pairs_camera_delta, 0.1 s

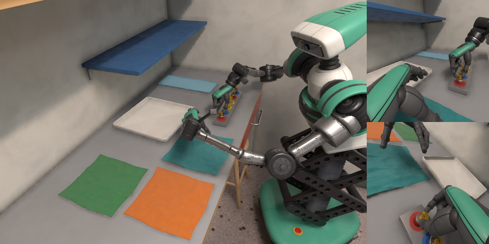R 188 -54 1302, 6 92 39, -98 12 -13, 7, tips 16 32 125, 16 62 125, 7 45 62, -10 43 56, -22 42 50. L 83 1 1141, 47 31 83, 42 75 -51, 96, tips 15 12 123, 21 -106 124, 4 -106 125, -12 -107 122, -28 -104 102. Base. Camera 760, -5 -83 -56

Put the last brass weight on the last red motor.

R: position x=+0 y=+0 z=+0 grip=+3 thumb thumb_x=+0 thumb_y=-3 thumb_z=+0 index index_x=+0 index_y=+3 index_z=+0 middle middle_x=+0 middle_y=+0 middle_z=+0 ring ring_x=+0 ring_y=+0 ring_z=+0 little little_x=+0 little_y=+0 little_z=+0 | base forward=+0 left=+0 turn_left=+0.0
